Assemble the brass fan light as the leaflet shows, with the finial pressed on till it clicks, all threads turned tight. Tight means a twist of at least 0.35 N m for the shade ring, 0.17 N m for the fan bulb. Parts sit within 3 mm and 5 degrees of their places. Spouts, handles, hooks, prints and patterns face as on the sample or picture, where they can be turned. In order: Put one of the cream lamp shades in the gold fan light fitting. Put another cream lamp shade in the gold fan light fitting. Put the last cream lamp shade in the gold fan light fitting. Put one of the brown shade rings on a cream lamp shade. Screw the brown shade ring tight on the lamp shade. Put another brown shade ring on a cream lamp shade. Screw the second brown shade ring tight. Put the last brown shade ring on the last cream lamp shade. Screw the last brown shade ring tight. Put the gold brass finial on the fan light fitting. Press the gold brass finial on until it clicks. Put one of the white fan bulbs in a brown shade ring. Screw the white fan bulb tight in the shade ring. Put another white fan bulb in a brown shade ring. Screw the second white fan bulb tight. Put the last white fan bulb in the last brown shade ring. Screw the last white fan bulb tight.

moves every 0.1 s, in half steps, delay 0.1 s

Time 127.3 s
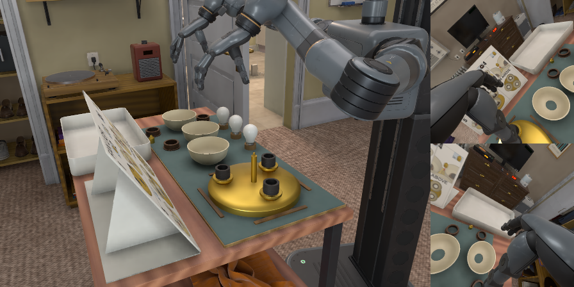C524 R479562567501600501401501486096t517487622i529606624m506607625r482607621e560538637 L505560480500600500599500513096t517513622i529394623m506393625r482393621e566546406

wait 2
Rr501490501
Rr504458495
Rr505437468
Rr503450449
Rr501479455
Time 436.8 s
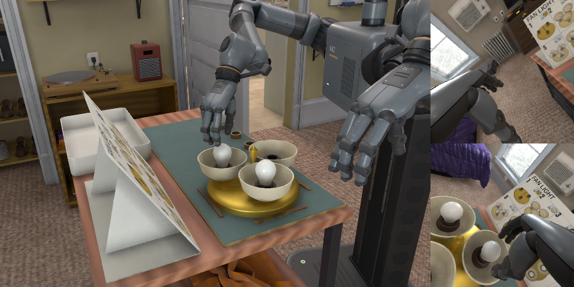C524 R502587467500600500446500416056t514510623i527582625m506583625r487542561e526522579 L557560368500600500588500548096t517513622i529394623m506393625r482393621e639574399

R500504612500486500500r500499505e524496607
R500512614502486500500r500499504e530502606
R502514615502486500500e539504603
R502516615502484498500e546508599
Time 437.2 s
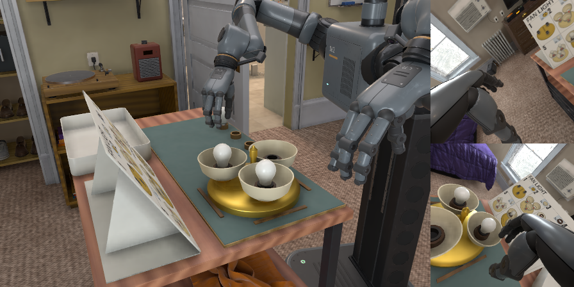C524 R503588490499600500455499411056t516510623i527583625m506583625r487540566e532522602 L556559368500600500588500548096t517513622i529394623m506393625r482393621e639574399

R502516615502484498500e553508592
R502518615500484498500e560508587
R502516615500484500500e566508578
R502516615502484500500
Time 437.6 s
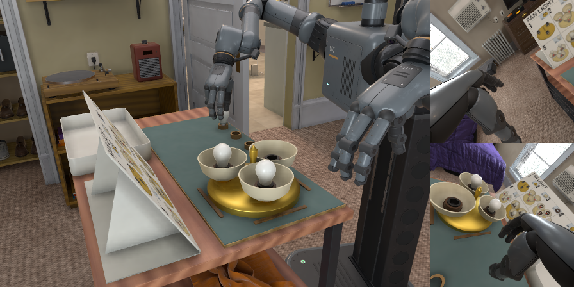C524 R503591514500600499465499406056t517510623i527583625m506583625r487540567e545524621 L557559368500600500588500548096t517513622i529394623m506393625r482393621e639574399

R502516615502484498500
R500516614502484498500
R500518614502484498500
R500518614502484500500
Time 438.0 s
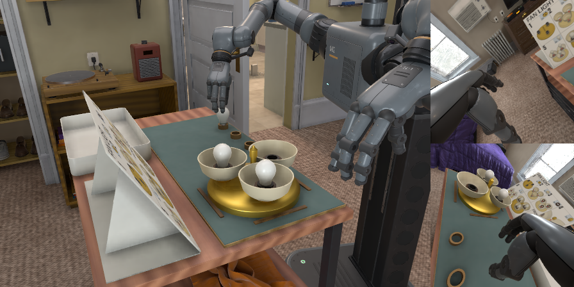C524 R504594538499600500476500403056t517510623i527583625m506583625r487540567e561526634 L557560368500600500588500548096t517513622i529394623m506393625r482393621e639574399

R501520608502486498500
R500520602502488498500
R500522582500492498500
R499522557500494500500
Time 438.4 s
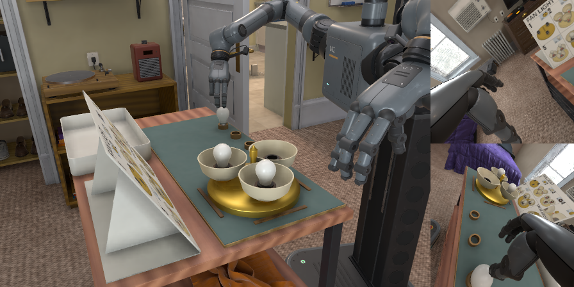C524 R504598561499600500486500401056t517510623i527583625m506583625r487540567e572528639 L557559368500600500588500548096t517513622i529394623m506393625r482393621e639574399

R499516528
R500508510
R500502502502500498500
R500500500
